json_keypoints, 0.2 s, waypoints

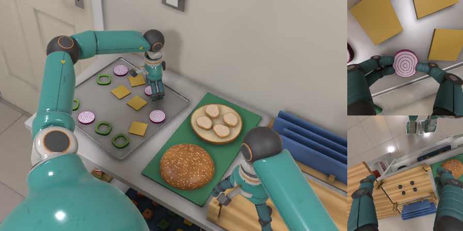R 322 -185 282, 0 0 -100, 0 100 0, 126, tips 0 -75 146, 12 74 147, -12 74 147. L 562 450 2, 1 1 -100, 34 94 1, 38, tips 0 28 128, 12 -28 129, -12 -27 129. Base. Camera -149 -472 1168, 44 50 -74, 78 -63 4
{"right": {"points": [322.3, -184.8, 402.3, 322.2, -257.7, 282.2, 322.3, -111.6, 282.4], "thumb": [0.0, -74.9, 145.6], "index": [11.5, 73.6, 146.7], "middle": [-11.5, 73.6, 146.7]}, "left": {"points": [561.6, 449.3, 121.6, 572.1, 477.8, 1.9, 552.5, 422.9, 1.3], "thumb": [0.0, 28.2, 128.1], "index": [11.5, -27.6, 128.6], "middle": [-11.5, -26.8, 128.6]}, "base": [0.0, 0.0, 0.000]}

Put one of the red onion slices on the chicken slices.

{"right": {"points": [323.1, -184.0, 402.6, 323.0, -256.9, 282.5, 323.1, -110.8, 282.7]}, "left": {"points": [560.9, 449.9, 116.6, 567.9, 470.7, -3.0, 554.6, 433.2, -3.7], "thumb": [0.0, 16.3, 124.9], "index": [11.5, -17.5, 127.3], "middle": [-11.5, -17.9, 127.4]}, "base": [0.0, 0.1, 0.000]}
